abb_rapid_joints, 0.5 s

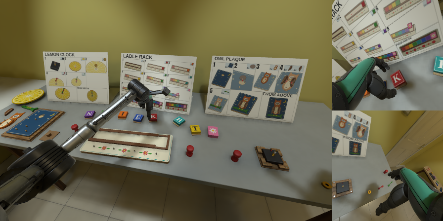R joints 115 90 -85 126 -114 100 -106, 421 -412 270, -1 0 -100, 69 -72 -1, 96, tips 15 -12 123, 21 106 124, 4 106 125, -13 107 122, -28 104 102. L joints 56 30 -42 80 24 -76 44, 656 218 46, -1 0 -100, -97 -24 1, 62, tips 15 -8 124, 24 -85 125, 6 -86 125, -10 -41 66, -21 -39 59. Torso joints 232. Base. Head 11 32. Camera 149 18 494, 75 17 -63, 20 -98 -3
T_ROB_R: MoveAbsJ [115.2,90.4,-85.4,125.8,-114.0,100.5,-105.8], vmax, fine, tool0;
T_ROB_R: g_MoveTo 96.0;
T_ROB_R: Set_thumb [15.0,-12.0,123.1];
T_ROB_R: Set_index [21.1,105.7,124.2];
T_ROB_R: Set_middle [4.0,106.3,125.3];
T_ROB_R: Set_ring [-12.5,106.7,121.6];
T_ROB_R: Set_little [-28.1,104.4,102.2];
T_ROB_L: MoveAbsJ [55.6,29.7,-41.9,79.9,24.4,-75.8,43.7], vmax, fine, tool0;
T_ROB_L: g_MoveTo 62.0;
T_ROB_L: Set_thumb [15.0,-8.4,124.3];
T_ROB_L: Set_index [23.8,-85.2,125.4];
T_ROB_L: Set_middle [6.1,-85.5,125.3];
T_ROB_L: Set_ring [-10.1,-40.5,65.8];
T_ROB_L: Set_little [-21.0,-38.8,59.2];
Set_torso [232.5];
Set_base [0.0,0.0,0.0];
Set_head [11.4,31.6];

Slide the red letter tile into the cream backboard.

T_ROB_R: MoveAbsJ [115.2,90.4,-85.4,125.9,-114.0,100.6,-105.7], vmax, fine, tool0;
T_ROB_R: Set_thumb [14.9,-12.0,123.1];
T_ROB_L: MoveAbsJ [55.6,26.9,-43.5,76.4,22.0,-74.6,45.0], vmax, fine, tool0;
T_ROB_L: g_MoveTo 55.0;
T_ROB_L: Set_thumb [15.0,-14.4,124.3];
T_ROB_L: Set_index [23.7,-79.2,125.3];
T_ROB_L: Set_middle [6.1,-80.0,125.3];
T_ROB_L: Set_ring [-10.3,-40.2,66.1];
T_ROB_L: Set_little [-21.0,-38.8,59.4];
Set_head [11.5,31.5];
